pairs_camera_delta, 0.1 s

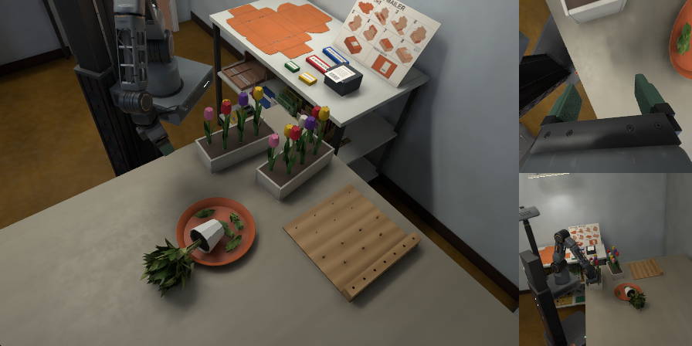R -316 -103 1214, 20 54 82, 50 66 -56, 85. Base. Camera 1058, 5 -64 -77

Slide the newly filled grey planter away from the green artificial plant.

position x=+21 y=-22 z=+0 rotation rx=-1.2 ry=+2.6 rz=+6.8 grip=-37
